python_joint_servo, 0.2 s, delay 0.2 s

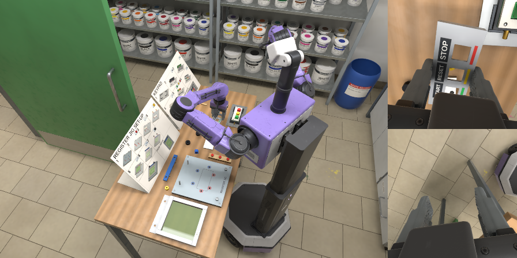R joints 131 13 -43 79 48 -69 73, 484 -563 132, 0 0 -100, -95 31 0, 62. L joints 114 21 64 114 -52 -79 39, 391 24 93, 0 1 -100, -92 -39 0, 53. Torso joints 790. Base. Camera -355 818 1321, 49 -39 -78, -67 -75 -4
right.servo_j([2.282, 0.220, -0.747, 1.372, 0.835, -1.209, 1.279])
right.gripper.move(0.062)
left.servo_j([1.995, 0.371, 1.112, 1.983, -0.910, -1.380, 0.685])
left.gripper.move(0.053)
torso.move(0.790)
base.move(0.000, 0.000, 0.000)

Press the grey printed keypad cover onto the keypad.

right.servo_j([2.282, 0.220, -0.747, 1.372, 0.835, -1.212, 1.280])
left.servo_j([1.924, -0.049, 1.164, 1.682, -0.851, -1.336, 0.904])
left.gripper.move(0.044)
